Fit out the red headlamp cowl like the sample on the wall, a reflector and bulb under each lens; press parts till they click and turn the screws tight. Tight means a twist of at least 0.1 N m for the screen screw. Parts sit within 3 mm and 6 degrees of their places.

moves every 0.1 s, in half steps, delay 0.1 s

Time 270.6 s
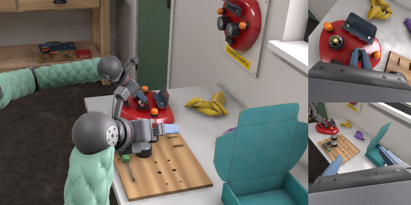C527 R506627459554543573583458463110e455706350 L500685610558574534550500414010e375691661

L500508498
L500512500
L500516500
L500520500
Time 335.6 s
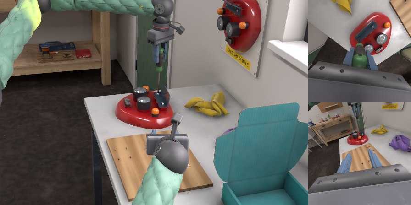C527 R515659509497526596600501503050e464686349 L514653633500600501429501430032e390601660

L496504498498540500500
L496504498498540500500
L496504498498540500500
L496504498498540500500
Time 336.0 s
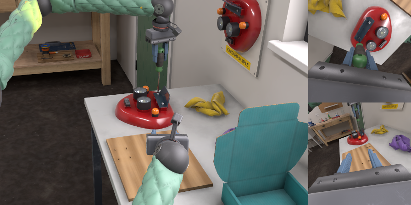C527 R515659509497526596600501503050e464686349 L513653633500600501414500449032e390605661

L496504498498538500500
L496504500498540500500
L496504500498540500500
L496504498498540500500
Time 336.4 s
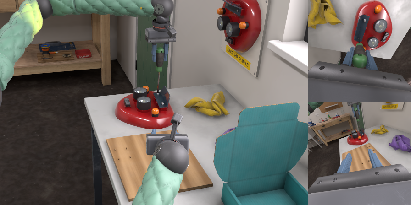C527 R515659509497526596600501503050e464686349 L513653633500600501402500478032e390608662

L496504498498538500500
L496504498498540500500
L496504500498540500500
L496504500498538500500
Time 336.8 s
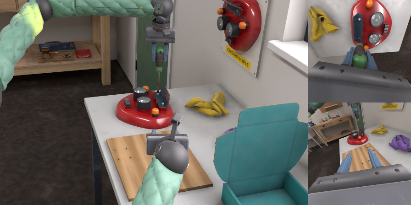C527 R515659509497526596600501503050e464686349 L513653633500600501400500506032e391610662

L496504498498544500500
L496504498498572500500
L498504500498590500500
L498502500498562500500
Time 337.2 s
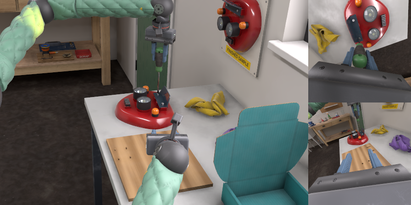C527 R515659509497526596600501503050e464686349 L513653634500600501409499542032e391613663

L496498498498518498500
L496496498498494498500
L496494498498488498500
L496490498498488498500
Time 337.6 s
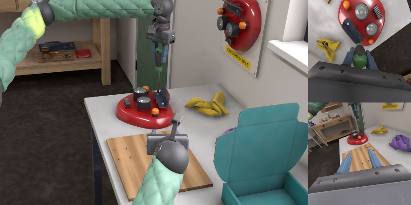C527 R515659509497526596600501503050e464686349 L513653634499600501421499562032e391615663

L496488498500482498500e508494497
L496490498500448498500
L496496496500408500500
L496496496500390500500
